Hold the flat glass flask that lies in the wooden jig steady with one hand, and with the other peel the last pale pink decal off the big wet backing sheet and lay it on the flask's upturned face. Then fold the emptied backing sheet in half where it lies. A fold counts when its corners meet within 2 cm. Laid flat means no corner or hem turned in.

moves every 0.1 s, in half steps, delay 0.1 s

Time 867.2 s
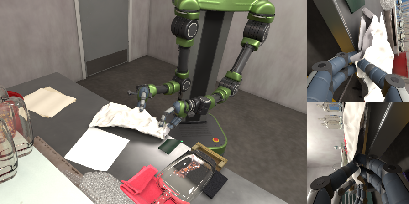C533 R498658469497516401487598516000t500494646i512504648m488504648e559678585 L523661447430544443447415501000t500507647i512493648m488494649e625659546

Lt500484492i500513494m500514494
Lt500481490i500515493m500516492
Lt500481490
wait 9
L501496502492506494500
L501496502483510487500
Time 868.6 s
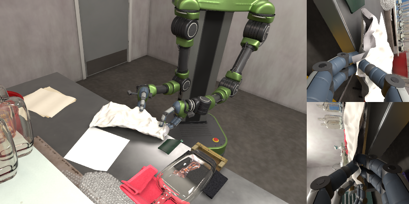C533 R498658469497516401487598516000t500494646i512504648m488504648e559678585 L523661447430544443447415501000t500507647i512494647m488495648e625659546

L503494501477514480500
L501494502474516479500
L501494502474518477500
L501494502474518477500
L503494501474518477500
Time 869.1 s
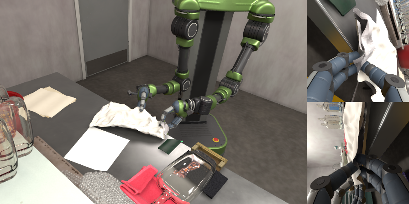C533 R498658469497516401487598516000t500494646i512504648m488504648e559678585 L523660447430543443438423517000t500507647i512494647m488495648e625658544

L503494501474518477500
L503494501474518479500
L501494502474516479500
L501494502475516481500
L501494502475516481500
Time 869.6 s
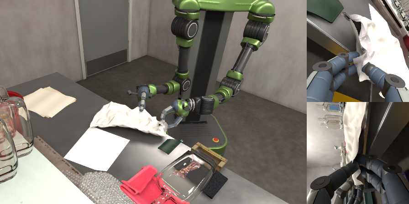C533 R498658469497516401487598516000t500494646i512504648m488504648e559678585 L523660447430544443431439538000t500507647i512494647m488495648e625656542

L501494502474516479500
L501494502474516479500
L501494502474516479500
L501494502477516480500
hold
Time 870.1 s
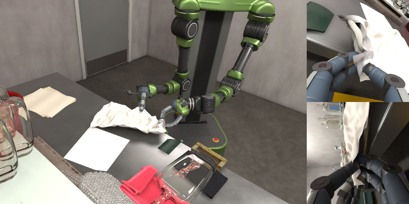C533 R498658469497516401487598516000t500494646i512504648m488504648e559678585 L523659447430543443428457555000t500506647i512494647m488495648e624654539

L503498501491506492500
hold
hold
hold
hold
